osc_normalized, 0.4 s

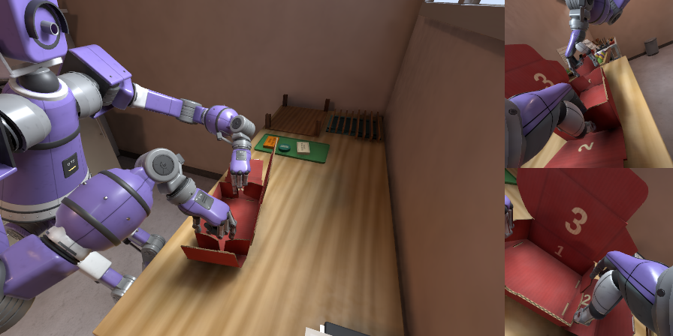R 519 -104 908, -6 0 -100, 100 2 -6, 48, tips 15 3 125, 14 89 125, 6 43 74, -10 40 66. L 515 110 859, -4 -28 -96, -25 93 -26, 0, tips 15 -41 124, 17 -52 125, 7 -45 63, -10 -43 56. Base. Camera 691 -450 1372, -16 79 -59, 98 19 -2

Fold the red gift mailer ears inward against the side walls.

[0.001, 0.000, 0.002, -0.003, -0.006, -0.001, -0.13, 0.000, 0.000, 0.000, 0.003, 0.008, 0.001, 0.000, 0.000, 0.000, 0.000, 0.000, 0.000, 0.000, 0.000, 0.000, 0.000, 0.000, 0.000, 1.00, 0.000, 0.000, 0.000, 0.000, 0.000, 0.000, 0.000, 0.000, 0.000, 0.000, 0.000, 0.000, 0.000, 0.000, 0.000]
